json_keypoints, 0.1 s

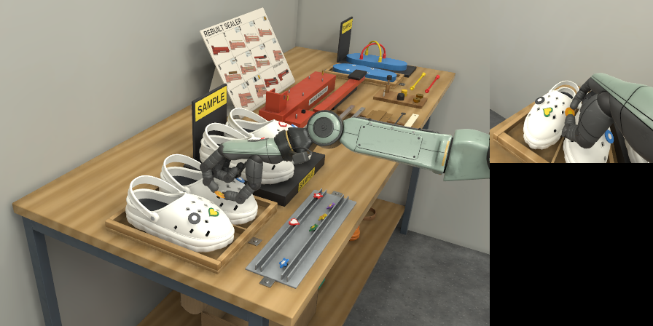R 672 243 68, 26 42 -87, 90 23 38, 6, tips 22 37 129, 24 71 131, 8 53 82, -13 50 73. Base. Camera 76 963 644, 52 -71 -47, -80 -60 2
{"arm": {"points": [641.1, 193.1, 172.2, 660.8, 240.1, 62.8, 684.0, 246.0, 72.6], "thumb": [22.1, 36.8, 129.2], "index": [24.1, 70.6, 131.1], "middle": [8.4, 53.0, 81.7], "ring": [-13.2, 50.0, 72.8]}, "base": [0.0, 0.0, 0.000]}

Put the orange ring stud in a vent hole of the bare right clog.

{"arm": {"points": [645.7, 204.3, 173.6, 664.6, 247.4, 62.8, 682.8, 252.2, 69.6], "thumb": [22.7, 40.2, 127.9], "index": [25.1, 67.0, 129.6], "middle": [8.4, 52.8, 81.2], "ring": [-13.2, 50.3, 72.4]}}
